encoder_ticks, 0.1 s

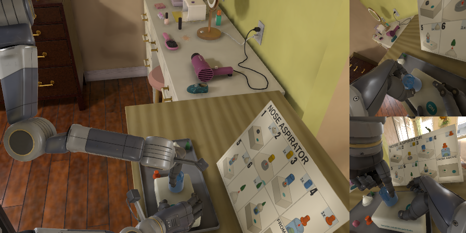R joints 13 -10 -18 71 97 -28 -55, 440 -16 88, 23 79 -56, 97 -14 20, 70, tips 14 4 124, 21 90 125, 4 89 125, -13 91 122, -21 83 110. L joints -80 34 66 69 -68 -82 88, 443 47 119, 1 0 -100, -46 -89 0, 24, tips 15 -20 124, 14 -73 125, 7 -45 63, -10 -43 56, -22 -42 51. Torso joints 745. Base. Camera 311 -559 861, 16 75 -64, 98 -19 1
2197,1936,1846,2861,3153,1724,1428,70,14,4,124,21,90,125,4,89,125,-13,91,122,-21,83,110,1142,2437,2804,2837,1270,1116,3044,24,15,-20,124,14,-73,125,7,-45,63,-10,-43,56,-22,-42,51,745,0,0,2048

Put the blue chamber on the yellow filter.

2194,1938,1845,2855,3147,1724,1442,70,15,4,124,21,90,125,4,90,125,-14,89,122,-26,81,111,1082,2360,2804,2915,1360,1178,2901,9,17,-48,116,19,-45,116,7,-44,63,-10,-44,56,-21,-42,51,745,0,0,2048
